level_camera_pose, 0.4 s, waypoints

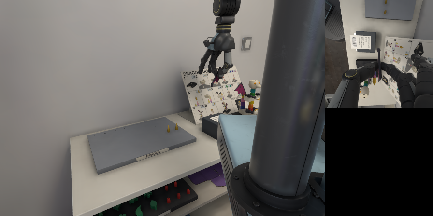R 258 136 834, -2 100 7, -46 -7 88, 0, tips 0 -11 175, 30 95 176, 0 10 177, -30 94 176. Camera 409, -1 34 94, 100 4 0
R564534458498600507454493588000t500500500i500500500m500500500r500500500

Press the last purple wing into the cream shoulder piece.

R604529473499600508454493588000t500517491m500473486
